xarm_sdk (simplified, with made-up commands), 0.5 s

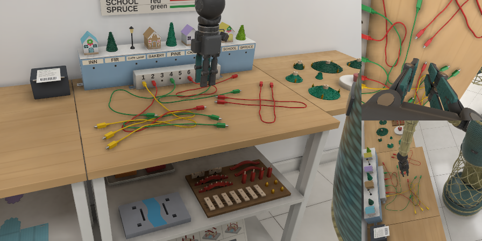R 598 -420 903, 0 0 -100, -77 63 0, 26. Camera 226 452 1299, 40 -76 -51, -88 -48 2
arm.set_servo_cartesian([597.8, -420.1, 902.8, 179.8, -0.1, -129.2])
arm.set_gripper_position(197)

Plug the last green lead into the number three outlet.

arm.set_servo_cartesian([553.8, -364.8, 903.4, 179.5, -0.4, -169.1])
